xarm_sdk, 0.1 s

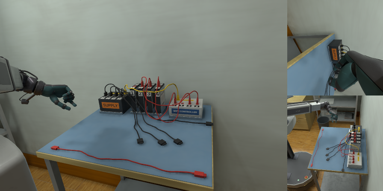R 574 261 122, 0 -72 -70, 100 -1 1, 8, tips 15 28 122, 15 67 123, 7 36 87, -9 31 78, -18 32 70. Base. Camera 2 -329 386, 88 35 -31, 34 -94 -9
arm.set_servo_cartesian([574.2, 261.3, 122.2, 179.3, 45.7, 89.1])
arm.set_gripper_position(77)
arm.move_thumb(15.3, 28.0, 122.4)
arm.move_index(15.1, 66.7, 122.8)
arm.move_middle(6.7, 36.1, 86.8)
arm.move_ring(-8.6, 31.1, 78.4)
arm.move_little(-18.0, 31.8, 70.3)
base.move(0.0, 0.0, 0.0)

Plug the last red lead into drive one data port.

arm.set_servo_cartesian([577.5, 261.2, 73.1, 179.3, 50.7, 88.7])
arm.set_gripper_position(75)
arm.move_thumb(15.4, 28.1, 122.4)
arm.move_index(15.0, 66.6, 123.0)
arm.move_middle(6.8, 36.2, 86.4)
arm.move_ring(-8.7, 30.9, 78.4)
arm.move_little(-17.4, 32.0, 70.2)
base.move(-0.1, 0.0, 0.0)
